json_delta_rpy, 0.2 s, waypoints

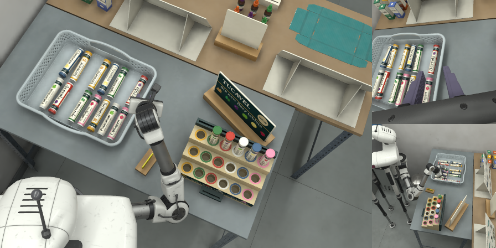R 657 -221 1097, 68 7 -73, -7 -98 -16, 35. Base. Camera 7 -262 2494, 37 -7 -93, -1 -100 7

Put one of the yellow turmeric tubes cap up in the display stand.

{"arm": {"position": {"x": 73.8, "y": 71.1, "z": -25.8}, "rotation": {"roll": 3.3, "pitch": 14.4, "yaw": -1.1}}, "base": {"forward": -0.5, "left": -0.1, "turn_left": 0.0}}
